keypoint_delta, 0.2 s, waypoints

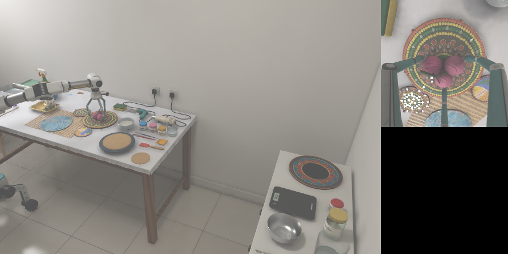R -679 1160 2049, 0 100 0, -38 0 -92, 122, tips 0 -68 200, 58 33 199, -58 33 199. Base. Camera 1160, 1 52 85, 100 -1 0

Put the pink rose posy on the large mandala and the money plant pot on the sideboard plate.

R480410510502500504498500496t500500500i500500500m500500500
